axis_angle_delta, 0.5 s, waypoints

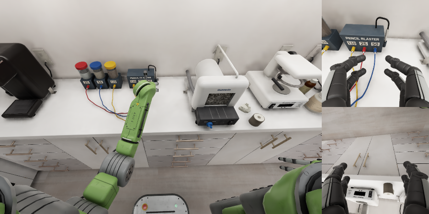R 252 -619 78, 44 -16 -88, 11 99 -12, 126, tips 18 -74 147, 18 74 147, -18 74 147, -18 -74 147. L 702 56 138, 79 1 -61, 2 -100 1, 44, tips 18 30 146, 18 -30 146, -18 -30 146, -18 30 146. Base. Camera 108 -4 675, 63 -2 -78, -3 -100 0

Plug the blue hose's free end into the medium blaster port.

done
